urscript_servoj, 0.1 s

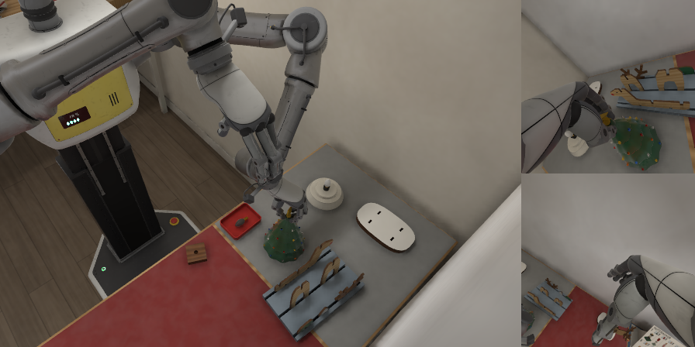R joints 114 29 -64 73 -103 95 -113, 611 105 650, 0 0 -100, 100 0 0, 104, tips 9 -10 133, 25 112 135, 7 113 135, -11 113 131. L joints 86 57 -115 110 -135 67 -50, 560 297 170, 0 0 -100, -79 -62 0, 11, tips 17 -39 133, 24 -65 134, 7 -67 135, -11 -63 131. Torso joints 888. Base. Camera 928 -168 1111, -45 43 -78, 67 74 2
servoj([1.9868, 0.5059, -1.1225, 1.2751, -1.8021, 1.6638, -1.9729]) # right
rq_move(0) # right
set_thumb([0.009, -0.010, 0.133]) # right
set_index([0.025, 0.112, 0.135]) # right
set_middle([0.007, 0.113, 0.135]) # right
set_ring([-0.011, 0.113, 0.131]) # right
servoj([1.4980, 0.9884, -2.0078, 1.9112, -2.3640, 1.1774, -0.8807]) # left
rq_move(228) # left
set_thumb([0.017, -0.039, 0.133]) # left
set_index([0.024, -0.065, 0.134]) # left
set_middle([0.007, -0.067, 0.135]) # left
set_ring([-0.011, -0.063, 0.131]) # left
set_torso([0.888])
set_base([0.000, 0.000, 0.0000])

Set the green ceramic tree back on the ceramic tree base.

servoj([1.4980, 0.9888, -2.0079, 1.9101, -2.3635, 1.1760, -0.8819]) # left
rq_move(255) # left
set_thumb([0.018, -0.060, 0.125]) # left
set_index([0.023, -0.052, 0.130]) # left
set_middle([0.007, -0.059, 0.132]) # left
set_base([0.000, 0.000, -0.0003])
